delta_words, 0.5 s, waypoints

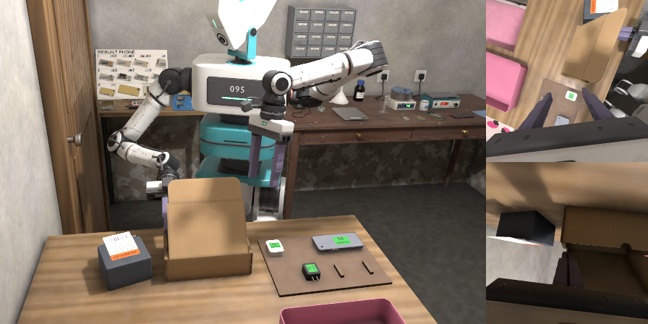R -179 713 1043, 15 34 -93, 99 -3 14, 2. L 79 549 1061, -8 98 -18, -62 10 78, 76. Base. Camera 818, 2 43 90, 100 -4 0

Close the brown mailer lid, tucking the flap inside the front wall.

R left 1 away 1 tipaway 0 close 2 L left 110 down 20 near 20 tipaway 8 cw 25 tipright 7 B500500500
